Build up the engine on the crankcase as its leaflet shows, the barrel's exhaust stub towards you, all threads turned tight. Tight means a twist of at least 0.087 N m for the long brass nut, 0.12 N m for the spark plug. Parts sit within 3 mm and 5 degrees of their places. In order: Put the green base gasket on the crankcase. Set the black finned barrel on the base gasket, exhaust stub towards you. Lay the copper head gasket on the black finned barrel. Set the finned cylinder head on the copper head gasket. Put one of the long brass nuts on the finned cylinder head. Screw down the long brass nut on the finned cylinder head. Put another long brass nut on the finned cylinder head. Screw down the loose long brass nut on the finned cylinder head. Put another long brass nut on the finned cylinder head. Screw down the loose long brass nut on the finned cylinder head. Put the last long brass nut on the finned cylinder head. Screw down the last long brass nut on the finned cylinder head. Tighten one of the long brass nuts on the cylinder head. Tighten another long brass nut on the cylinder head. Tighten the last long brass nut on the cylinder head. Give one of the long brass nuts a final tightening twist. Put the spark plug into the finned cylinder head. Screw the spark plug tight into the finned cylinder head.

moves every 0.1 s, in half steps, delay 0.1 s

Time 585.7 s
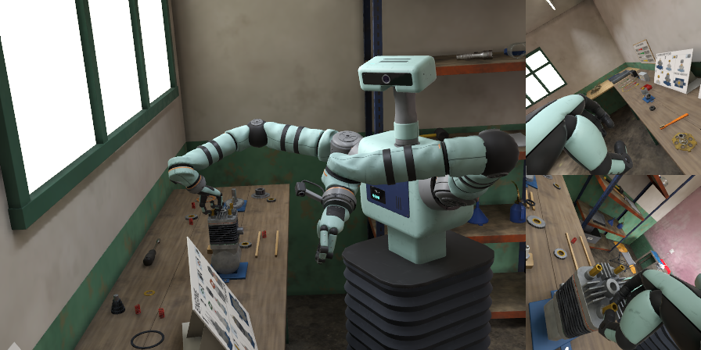C517 R449669711500600500588500547000t515530590i515548592m506537554e490609733 L519621503469591472500530596013t514479591i514443591m506464562e608582532

R502498501500516500500
R500498500499516502500
R500498500499518502500
R502498501500518500500
R502498501500516500500
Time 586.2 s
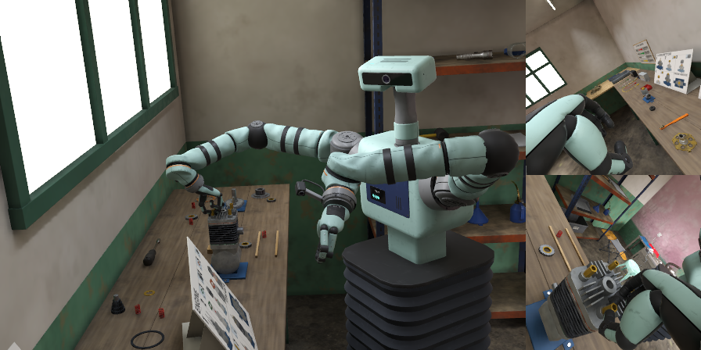C517 R449668711500600500595500532000t515530590i515548592m506537553e490610733 L520621503469591472500530596013t514479591i514443591m506464562e608582532

R500498500500516500500t502517489i504482487m500501499
R502498501499518502500t502518488i504482486
R502498501499518502500i505481485
R502498501500516500500
R502498501500516500500
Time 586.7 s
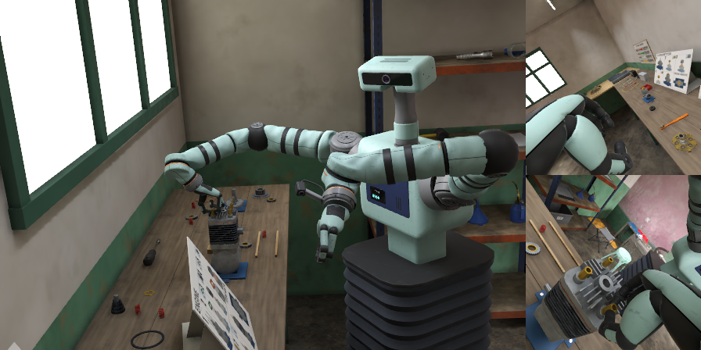C517 R449668711500600500599500516001t514530590i516548592m506538552e490612735 L519621503469591472500530596013t514479591i514443591m506464562e608582532

R502498501500516500500
R502498501500510500500
hold
hold
R502498501499504502500
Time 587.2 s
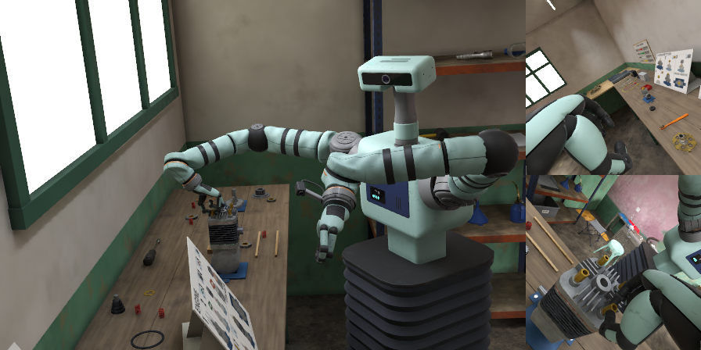C517 R449668711501600500600499505001t514530590i515548592m506538552e490613735 L519621503469591472500530596013t514479591i514443591m506464562e608582532

R502500501499506502500
R502500501500506500500
R502498501500508500500
R502498501500508500500
R502500501500508500500
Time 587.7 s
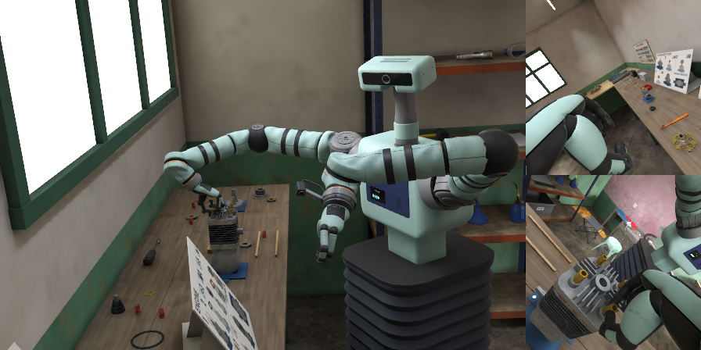C517 R449668711500600500600500501001t514530590i515548592m506538552e490614736 L519621503469591472500530596013t514479591i514443591m506464562e608582532

R502500501500508500500
R502498501499508502500
R502498501499508502500
R502500501500508500500
hold
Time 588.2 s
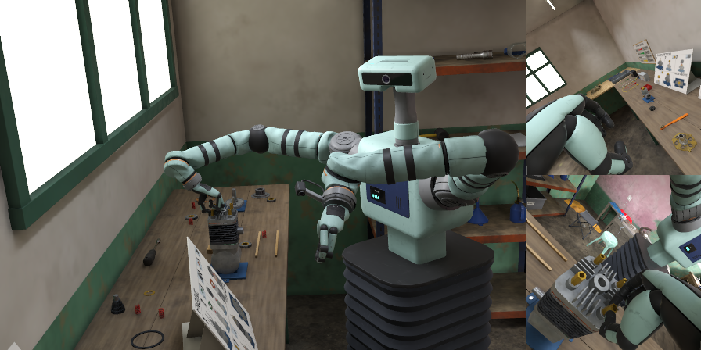C517 R449668711500600500600500493001t513529590i515548592m506538552e491614737 L519621503469591472500530596013t514479591i514443591m506464562e608582532

hold
R502498501500496500500t503515491i503485489
R502496501500490500500t501505498i501494497
R502496501500488500500t500499500i500501500
R502496501500490500500t500498500
